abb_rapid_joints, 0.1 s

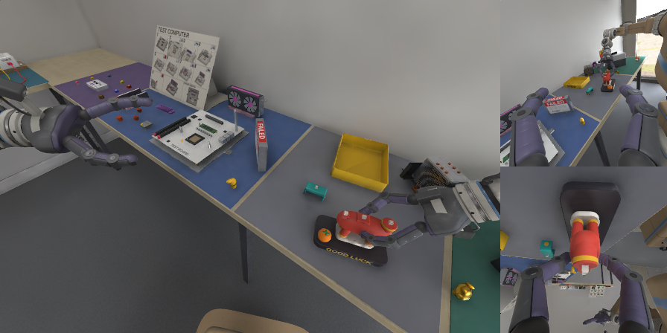R joints 102 64 -94 125 -52 17 -12, 359 -187 81, 10 63 -77, -99 17 1, 37, tips 0 -26 146, 0 27 146. L joints 15 57 28 120 -65 42 150, 352 256 265, 29 -96 -7, -94 -27 -22, 114, tips 0 65 147, 0 -65 147. Torso joints 383. Base. Camera 113 15 452, 69 13 -71, 18 -98 0
T_ROB_R: MoveAbsJ [101.5,64.1,-93.6,124.5,-52.4,16.9,-12.1], vmax, fine, tool0;
T_ROB_R: g_MoveTo 36.7;
T_ROB_R: Set_thumb [0.0,-26.0,145.6];
T_ROB_R: Set_index [0.0,27.4,146.5];
T_ROB_L: MoveAbsJ [15.2,57.0,28.5,120.3,-65.0,41.6,150.0], vmax, fine, tool0;
T_ROB_L: g_MoveTo 113.8;
T_ROB_L: Set_thumb [0.0,65.5,146.6];
T_ROB_L: Set_index [0.0,-64.9,147.2];
Set_torso [383.0];
Set_base [0.0,0.0,0.0];

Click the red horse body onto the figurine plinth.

T_ROB_R: MoveAbsJ [101.7,64.2,-93.5,124.4,-52.6,17.1,-12.2], vmax, fine, tool0;
T_ROB_R: g_MoveTo 42.1;
T_ROB_R: Set_thumb [0.0,-30.0,145.6];
T_ROB_R: Set_index [0.0,31.4,146.4];
T_ROB_L: MoveAbsJ [13.7,58.8,27.7,120.3,-62.2,42.2,123.7], vmax, fine, tool0;
T_ROB_L: g_MoveTo 100.9;
T_ROB_L: Set_thumb [0.0,58.4,145.6];
T_ROB_L: Set_index [0.0,-54.9,146.2];
